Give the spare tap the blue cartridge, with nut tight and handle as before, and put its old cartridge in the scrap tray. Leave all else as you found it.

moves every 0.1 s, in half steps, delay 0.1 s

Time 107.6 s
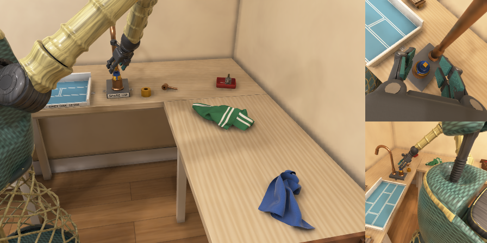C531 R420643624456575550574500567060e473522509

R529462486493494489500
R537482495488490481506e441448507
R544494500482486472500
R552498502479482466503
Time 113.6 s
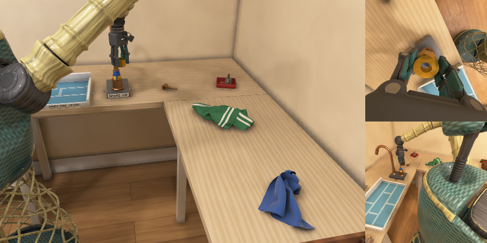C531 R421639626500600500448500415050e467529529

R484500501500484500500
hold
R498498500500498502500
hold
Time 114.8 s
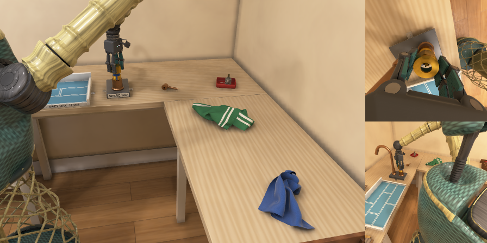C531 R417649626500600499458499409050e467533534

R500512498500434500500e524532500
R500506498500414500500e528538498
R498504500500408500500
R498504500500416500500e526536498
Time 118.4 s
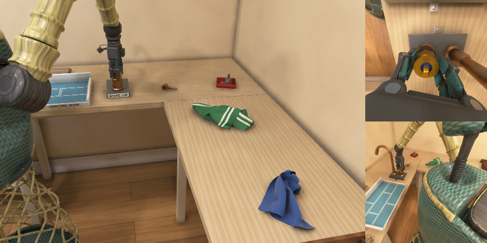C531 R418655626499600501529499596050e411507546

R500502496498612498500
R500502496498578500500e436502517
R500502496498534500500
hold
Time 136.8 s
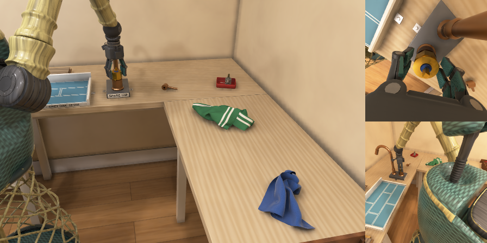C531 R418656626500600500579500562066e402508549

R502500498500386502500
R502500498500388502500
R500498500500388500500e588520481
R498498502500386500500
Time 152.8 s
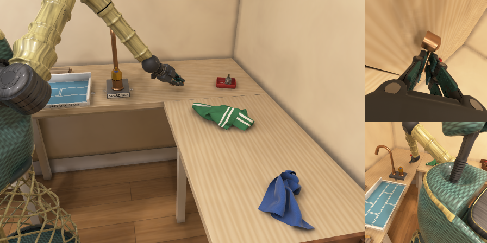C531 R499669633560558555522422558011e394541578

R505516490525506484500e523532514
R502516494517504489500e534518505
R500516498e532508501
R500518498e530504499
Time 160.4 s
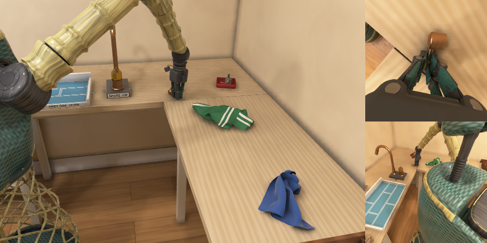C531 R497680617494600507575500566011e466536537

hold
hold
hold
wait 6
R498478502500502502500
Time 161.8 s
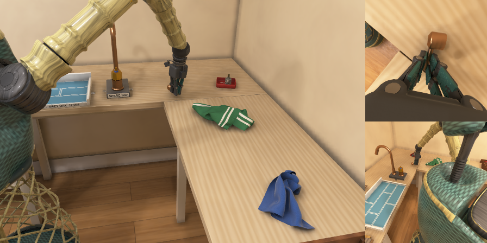C531 R494672619487599509579505561011e467533533

R462486523499530534500
R454488526499534540500
R447484530498536546500e546542478
R445484530494538548500e546546482
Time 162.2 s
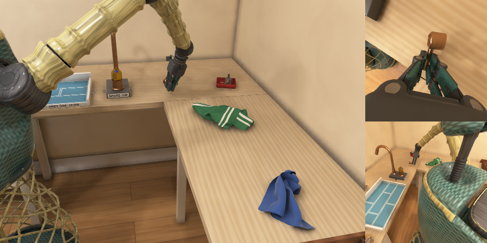C531 R484669624462591514587530539011e475540530

R449486530490536549500
R450490528488534551500
R452496528486534551500
R456504524484532551500
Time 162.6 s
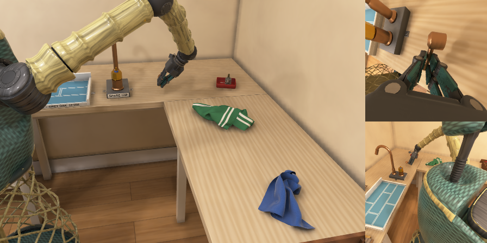C531 R474667631436574519576563513011e482550530

R458510521480528552500
R464514521478524550500
R466518519478522550500
R466516517478518546500
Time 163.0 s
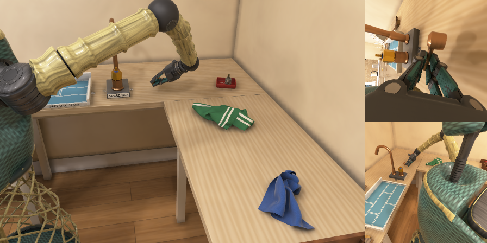C531 R466670635416549522548587488011e486565533

R473514514481514539500
R481510510486510527500
R486512505490506519500
R492512503
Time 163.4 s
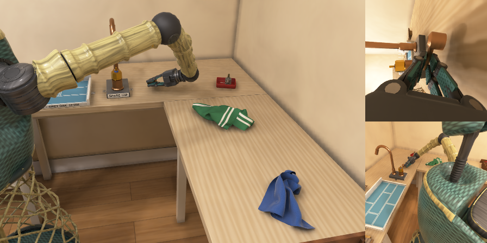C531 R462672638409533524527593475011e487574536

R496516500
R498516500500500500500
R498514500
R498508500
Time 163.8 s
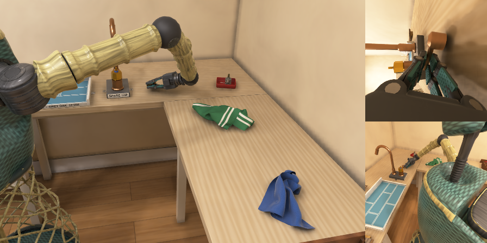C531 R461676638408531524524593474011e487578538

hold
hold
R500502500498500500519
hold
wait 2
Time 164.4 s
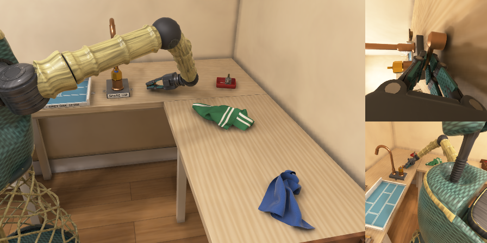C531 R461676638408531525524594474011e488579538

hold
R498500500
hold
hold
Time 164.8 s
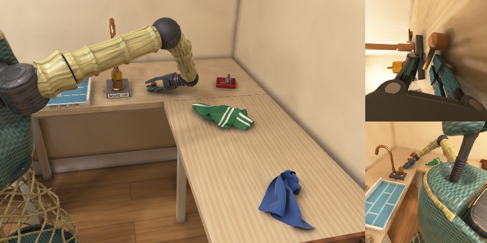C531 R461676638408531525524593474030e488579538

hold
hold
R512498497
R527496492
R533494491e509506489
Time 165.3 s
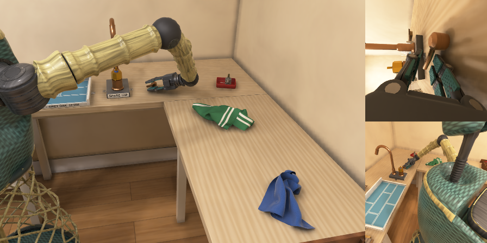C531 R463676637408531524524593474030e488579537

R531492491500500498500e509502487
R525484492500502494500
R520470496501504488500
R512454497502506478500
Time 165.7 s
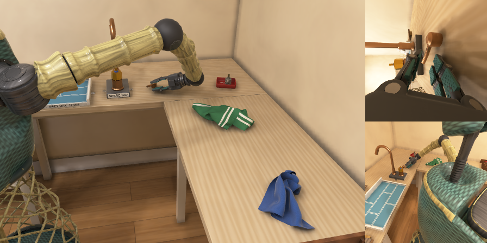C531 R469674636409533525526593474030e489578535

R506446499502508470503
R502450502503508466500
R498464504503508464506
R495482510503510460500
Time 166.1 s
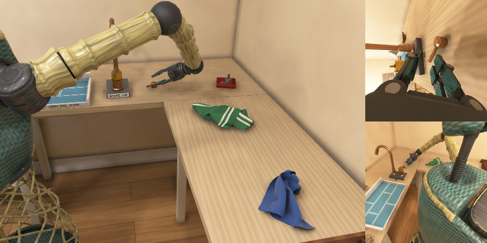C531 R471664635419549531542587474033e487561529

R491494509503512458503
R487498511503512458500
R487500511506512456504
R487500513506512454500e447430506
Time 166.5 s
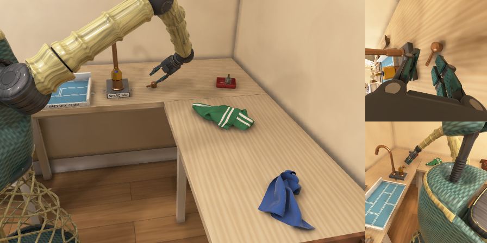C531 R469662637440570539564571472040e479544528

R487500511506512454504
R487500513506512454500
R487500513506514454504
R487498513508514454500
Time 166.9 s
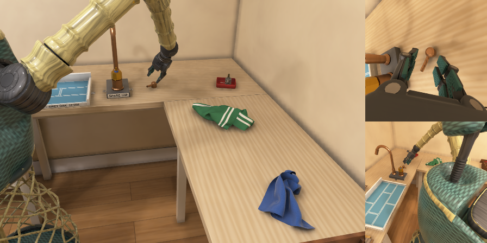C531 R467663640474584548583545467051e463527532

R487500511508514454504
R487500511508512456500
R487500511507512458500
R489498511509512463503
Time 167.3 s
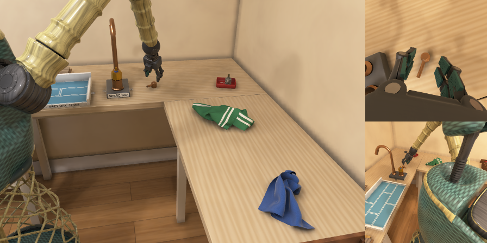C531 R464663643507584554590518461056e444519541

R489498509507510468504e426490542
R492500505504508478500
R496502504503504486500
R498502504501502492500
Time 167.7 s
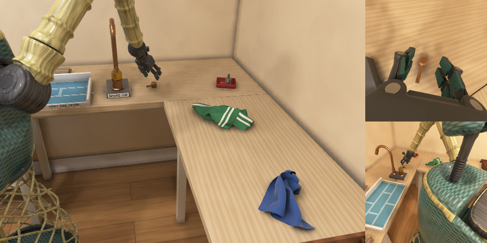C531 R462662644527577557589502455060e433517547

hold
hold
hold
hold
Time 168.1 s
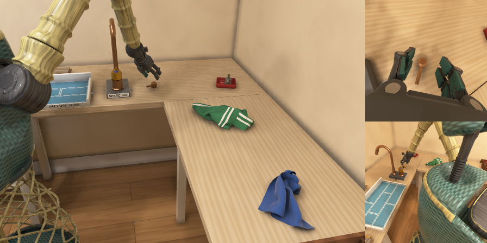C531 R462663645529577557589500455060e431517549

hold
hold
R501518508
R505536516
R506552525
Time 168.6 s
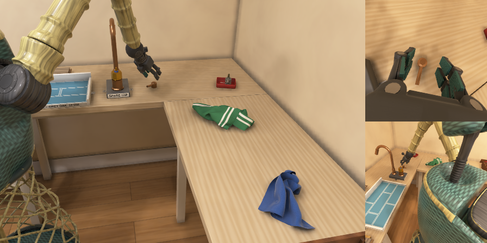C531 R462665646529577557589500455060e432521551

R506554527
R504544518
R503528512
R501512506
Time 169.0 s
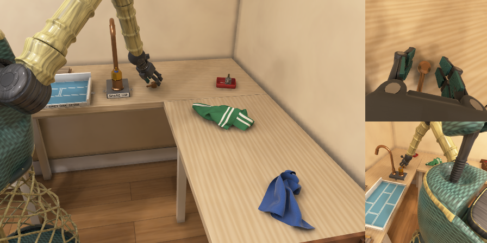C531 R464675651529577557589500455060e436529557

hold
hold
R498498500502500500460
R498500500502500500460
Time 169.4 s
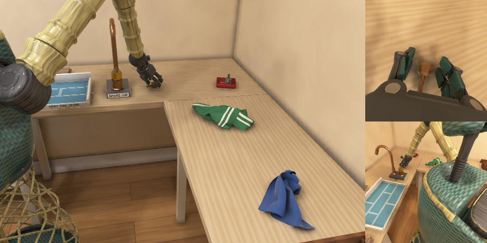C531 R464676651529577557589500455060e437530556

R500500500500500500460
R500500500500500500465
hold
hold
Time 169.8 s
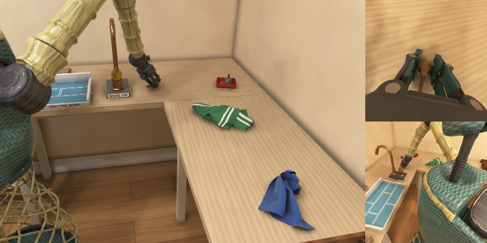C531 R464676651529577557589500455031e437530556

hold
hold
hold
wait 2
R500480498e478482498
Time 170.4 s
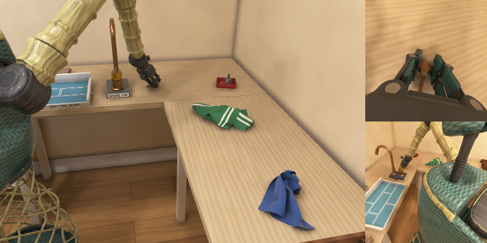C531 R464676651529576558589500455030e438530556

R496456498498498500500e469466489
R481436492498490500500e476450472
R467426485496484500500e484442456
R456418476496476502500e495436437
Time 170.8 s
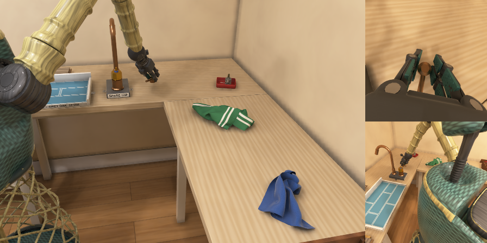C531 R461667650526577558591500459030e434523553

R444410471496468504500e502432422
R436408469498464504500e511436415
R433410466498464504500e515442413
R429426464498466504500e521454417
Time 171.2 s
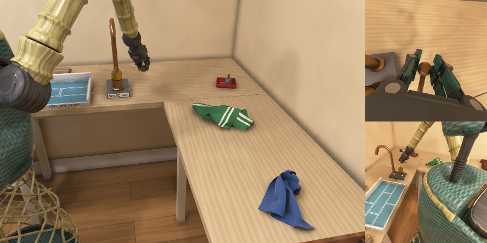C531 R447645643509579561599500484030e434506533

R421440461500466502500e524466426
R415460459504466500500e530478434
R409476454504468500500e531488446
R409490454504470500500
